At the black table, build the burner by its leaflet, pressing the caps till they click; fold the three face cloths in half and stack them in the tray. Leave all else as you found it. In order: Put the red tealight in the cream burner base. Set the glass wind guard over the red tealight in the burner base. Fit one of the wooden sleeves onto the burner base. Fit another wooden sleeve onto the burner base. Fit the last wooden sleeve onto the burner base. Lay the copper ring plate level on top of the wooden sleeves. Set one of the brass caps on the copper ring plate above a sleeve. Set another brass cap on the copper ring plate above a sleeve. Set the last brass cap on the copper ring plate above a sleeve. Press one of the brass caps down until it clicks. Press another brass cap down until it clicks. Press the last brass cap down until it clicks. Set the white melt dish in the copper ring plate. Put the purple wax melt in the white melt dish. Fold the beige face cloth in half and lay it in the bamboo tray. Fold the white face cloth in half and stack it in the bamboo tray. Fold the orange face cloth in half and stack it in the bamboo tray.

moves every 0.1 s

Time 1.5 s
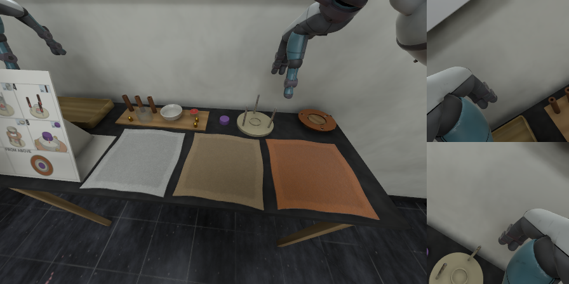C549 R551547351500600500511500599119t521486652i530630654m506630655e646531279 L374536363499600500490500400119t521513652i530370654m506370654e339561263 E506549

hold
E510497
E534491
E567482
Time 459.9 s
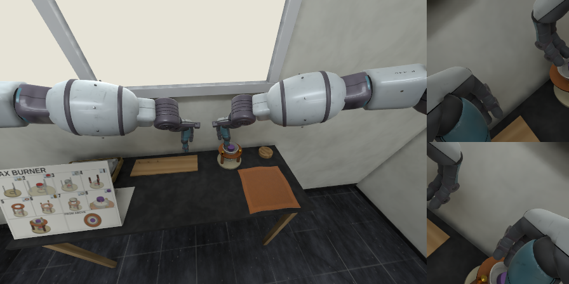C542 R514618382500600497475503597050t522523653i530593655m506593655e621525320 L469618375500600496494496400050t521477653i530407654m505407655e366528301 E495542

B500462499
B500463500
B499464500
B499465499
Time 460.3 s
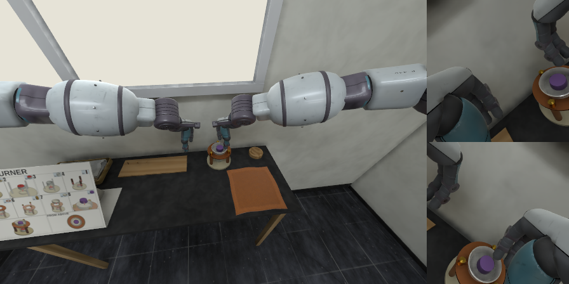C542 R514618381500600497475503597050t522523653i530593655m506593655e621525319 L469618375500600496494496400050t521477653i530407654m505407655e366528301 E495542

B499465499
B499466500
L500500500 B499467500
B500468500
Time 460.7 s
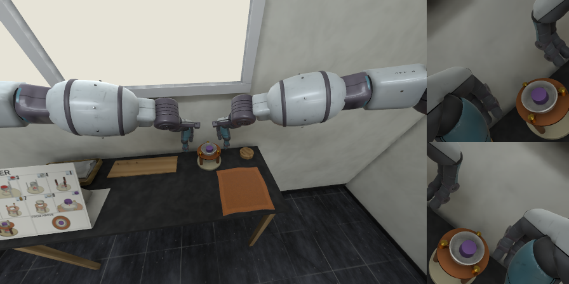C542 R514618382500600497475503597050t522523653i530593655m506593655e621525320 L469618375500600496494496400050t521477653i530407654m505407655e367528301 E495542

B500469499
B500470499
B499471500
B499472500
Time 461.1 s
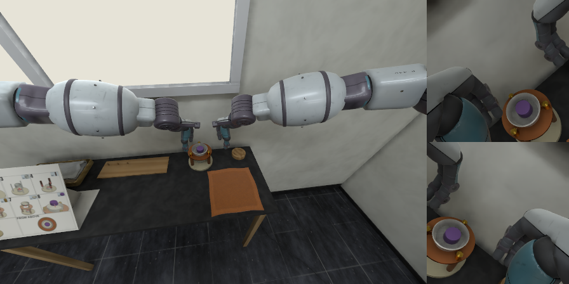C542 R514618382500600497475503597050t522523653i530593655m506593655e623525319 L469618375500600496494496400050t521477653i530407654m505407655e368528301 E495542

B499474500
B500475500
B500476500
B500477499
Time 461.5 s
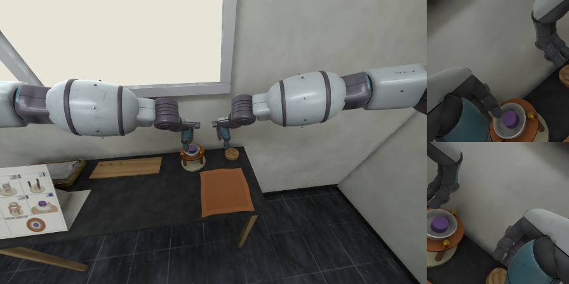C542 R514618382500600497475503597050t522523653i530593655m506593655e623525320 L469618375500600496494496400050t521477653i530407654m505407655e368528302 E495542

B499478499
B499480500
B500482500
B500483500
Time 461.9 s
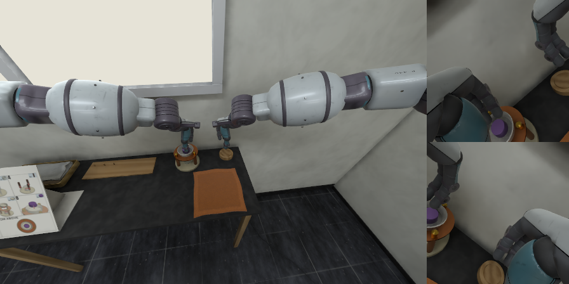C542 R514618382500600497475503597050t522523653i530593655m506593655e622525320 L469618376500600496494496400050t521477653i530407654m505407655e367528302 E495542

B500484500
B500485500
B500487500
B499489500
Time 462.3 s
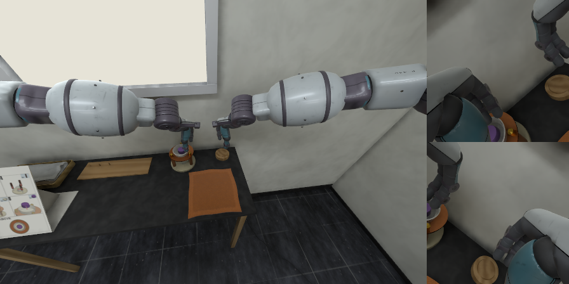C542 R514618382500600497475503597050t522523653i530593655m506593655e623525319 L469618375500600496494496400050t521477653i530407654m505407655e368528301 E495542

B499490499
B500491499
B500493500
B500495500
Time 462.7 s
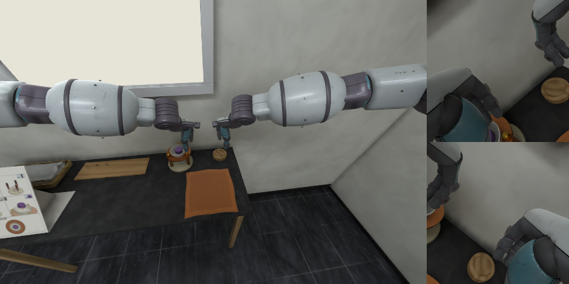C542 R514618382500600497475503597050t522523653i530593655m506593655e623525320 L469618375500600496494496400050t521477653i530407654m505407655e368528302 E495542

B500497500
B500498500
hold
hold
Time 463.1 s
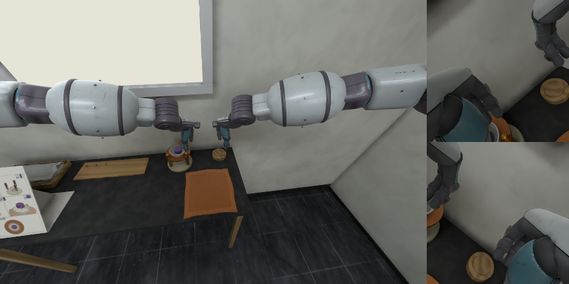C542 R514618382500600497475503597050t522523653i530593655m506593655e623525320 L469618375500600496494496400050t521477653i530407654m505407655e369528302 E495542

hold
R501503494 L501503494
R501506487 L502506487
R502509479501500500500 L503509479501500500500
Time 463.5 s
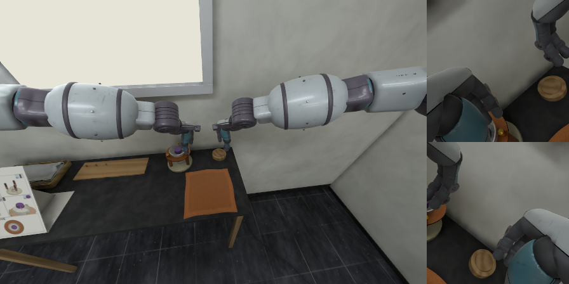C542 R514619379500600497475503597050t522523653i530593655m506593655e624525319 L469619373500600496494496400050t521477653i530407654m505407655e368529301 E495542

R502511474501499500500 L503511474e495506496
R502513471501499500500 L503513471501499500500e496506497
R503513471 L504513471501499500500e496508498
R503514472e507507496 L504514471e497510498
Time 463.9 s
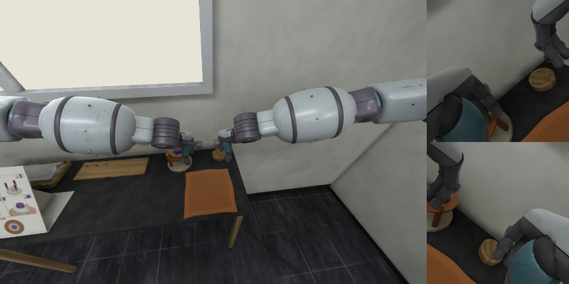C542 R515625365500600499474501597050t522523653i530593655m506593655e628529317 L471625359500600498495498400050t521477653i530407654m505407655e366532300 E495542

R502514473501499500500e505507497 L504514473501500500500e497510498
R502514476 L503515475
R503520477 L503520475500500500500
R502521481500500500500 L503520480
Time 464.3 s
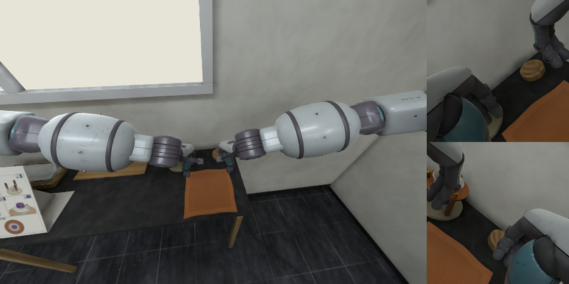C542 R516632355500600500474500596050t522523653i530593655m506593655e630534316 L473632348500600500495500400050t521477653i530407654m505407655e365538299 E495542

R502523483 L503524483501500500500e503515503
R501526486501500500500 L502527486
R501528489e498517503 L502528488
R501530490e497518503 L501530490
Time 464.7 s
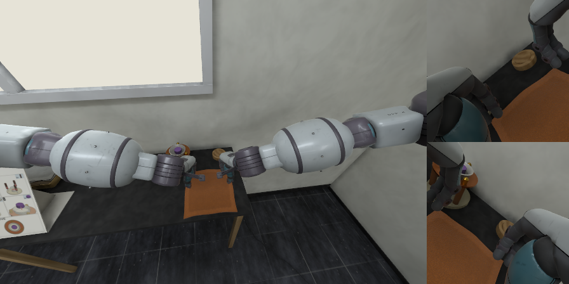C542 R517644349500600501474499596050t522523653i530593655m506593655e630542316 L473644342500600501495501400050t521477653i530407654m505407655e365545300 E495542

R501530492e497519502 L501530492501500500500
R500530495e496518503 L500530494
R500530496e496520502 L500532496
R500527498501500500500e497518502 L500528499
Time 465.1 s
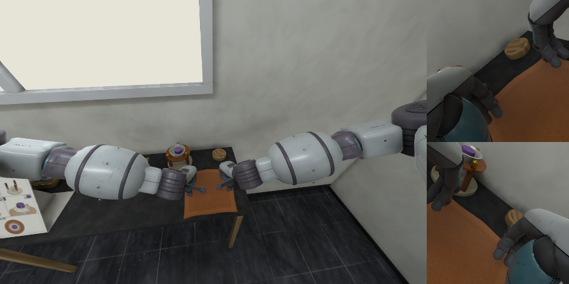C542 R517657347500600501474499596050t522523653i530593655m506593655e628551318 L474657340500600502495502400050t521477653i530407654m505407655e367554301 E495542

R500522500e497514502 L501522500
R500518500e498511501 L500517499
R500511500e499507500 L500511500
Re500502500 L500505500
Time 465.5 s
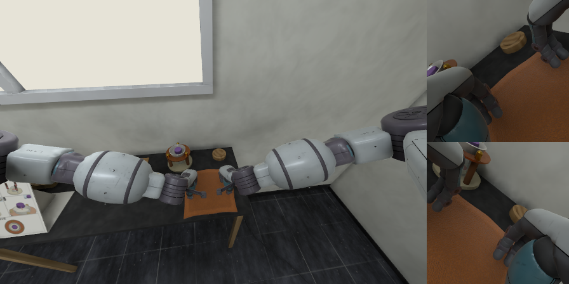C542 R517663347500600502474498596050t522523653i530593655m506593655e627555318 L474663340500600502495502400050t521477653i530407654m505407655e369559302 E495542

R500502499
R500500500
hold
hold
R500503500 L499503500
